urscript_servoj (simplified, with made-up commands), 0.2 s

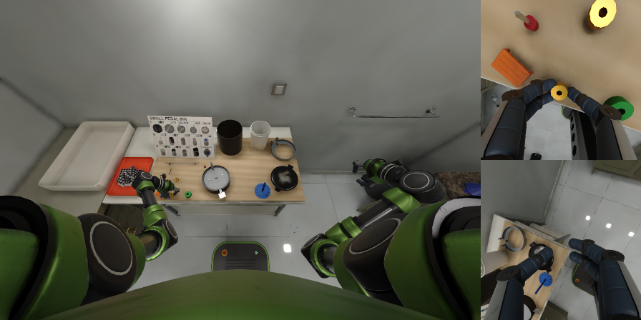R joints 55 4 130 50 -100 118, 404 -498 1216, 31 -15 -94, -87 -45 -22, 24, tips 0 -21 145, 12 20 146, -12 20 146. L joints 37 10 68 34 -93 66, 443 422 875, -1 6 -100, 26 -96 -6, 16, tips 0 17 145, 12 -16 146, -12 -16 146. Torso joints 830. Base. Head 0 58. Camera 102 0 1822, 53 0 -85, 0 -100 0
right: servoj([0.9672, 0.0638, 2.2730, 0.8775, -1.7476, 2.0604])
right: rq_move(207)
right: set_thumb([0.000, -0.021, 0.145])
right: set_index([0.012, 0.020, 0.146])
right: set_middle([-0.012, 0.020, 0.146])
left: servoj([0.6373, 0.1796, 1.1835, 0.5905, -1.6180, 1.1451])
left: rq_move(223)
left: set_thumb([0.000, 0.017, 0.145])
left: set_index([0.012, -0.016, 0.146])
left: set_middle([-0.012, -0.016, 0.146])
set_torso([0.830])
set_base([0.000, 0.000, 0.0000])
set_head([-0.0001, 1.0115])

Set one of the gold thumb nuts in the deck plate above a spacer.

right: rq_move(205)
left: rq_move(254)
left: set_thumb([0.000, 0.004, 0.140])
left: set_index([0.012, -0.005, 0.142])
left: set_middle([-0.012, -0.005, 0.142])
set_base([0.000, 0.000, 0.0001])
